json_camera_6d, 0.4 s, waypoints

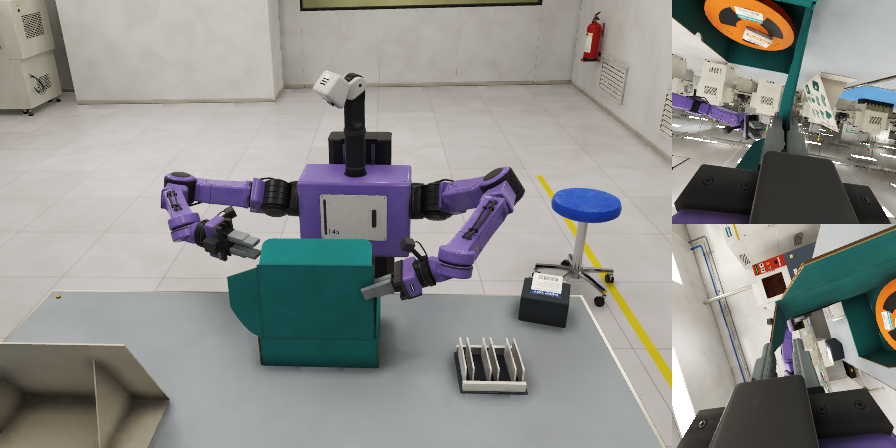R -195 57 1450, 87 23 -43, 5 84 54, 24. L 73 153 1397, -90 34 27, -11 43 -90, 7. Base. Camera 1744, -3 -91 -42
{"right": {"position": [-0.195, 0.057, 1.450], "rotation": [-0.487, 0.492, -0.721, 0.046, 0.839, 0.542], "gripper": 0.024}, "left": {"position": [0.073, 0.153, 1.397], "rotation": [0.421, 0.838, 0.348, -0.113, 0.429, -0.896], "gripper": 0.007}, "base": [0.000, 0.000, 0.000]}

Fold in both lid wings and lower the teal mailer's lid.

{"right": {"position": [-0.278, 0.090, 1.440], "rotation": [-0.430, 0.893, -0.131, 0.096, 0.190, 0.977], "gripper": 0.000}, "left": {"position": [0.073, 0.153, 1.397], "rotation": [0.423, 0.836, 0.349, -0.104, 0.428, -0.898], "gripper": 0.000}, "base": [0.000, 0.000, 0.000]}
